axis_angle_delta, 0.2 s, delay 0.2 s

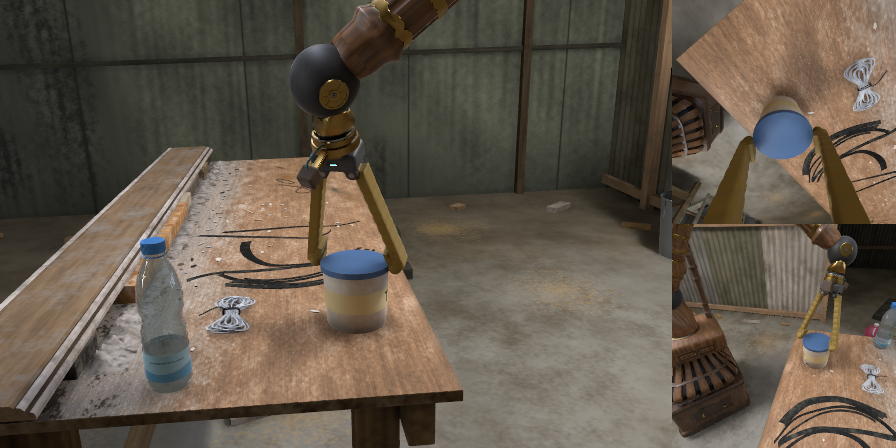R 734 471 113, 15 -36 -92, 93 36 1, 115. Camera 135 1207 462, 63 -72 -29, -76 -65 -3

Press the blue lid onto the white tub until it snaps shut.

position: 0.1 -0.1 0.1; rotation: -0.79 0.45 0.42 0.7; gripper: 10.6
